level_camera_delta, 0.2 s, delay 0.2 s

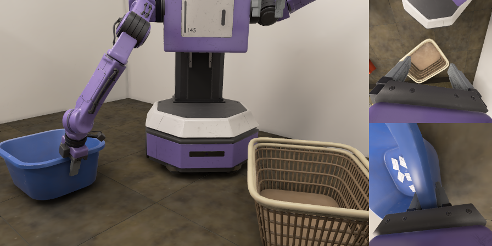R -388 493 1015, -28 92 27, 67 39 -64, 27. L 279 -34 1128, 0 100 0, 86 0 52, 94. Camera 610, 0 30 95, 100 -2 0

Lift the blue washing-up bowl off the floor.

R558414491500494500473 L501500500500500500500
